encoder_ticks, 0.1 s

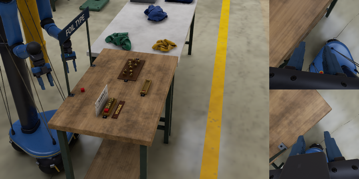R joints 41 -11 129 0 -95 -4, 350 -446 168, 30 -25 -92, -59 -80 3, 45. L joints -47 -4 103 3 -76 161, 357 -97 62, 23 -32 -92, -90 -43 -7, 40. Torso joints 816. Base. Camera 1120 -1832 1171, -16 81 -57, 98 18 -2
2510,1928,3511,2050,968,1998,45,1515,2001,3218,2085,1187,3881,40,816,0,0,2048

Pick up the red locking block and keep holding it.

2509,1927,3511,2049,968,1998,45,1515,2101,3100,2103,1211,3876,40,816,0,0,2048
